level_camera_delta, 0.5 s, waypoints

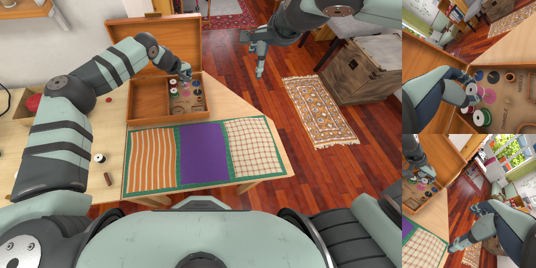R 145 294 370, 0 100 0, 0 0 100, 81, tips 13 -10 103, 18 89 104, 3 90 105, -11 90 102. L -67 518 529, 0 100 0, -46 0 -89, 24, tips 13 -19 105, 20 -55 105, 5 -56 106, -8 -36 47. Base. Head 0 62. Camera 1360, 0 89 46, 100 0 0

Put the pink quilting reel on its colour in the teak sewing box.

R499500500 L500515500501500500485t501488498i499506499m500506497r500501500 B500500500
